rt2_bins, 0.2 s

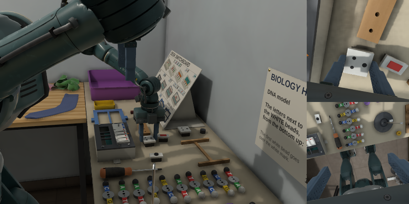R 349 -50 389, 0 0 -100, 0 -100 0, 110. L 486 266 31, 0 0 -100, 100 7 0, 45. Base. Camera 244 -726 562, 24 91 -35, 97 -24 4

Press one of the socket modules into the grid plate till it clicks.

0 128 128 128 128 128 128 0 128 128 128 128 128 128 179 128 128 128
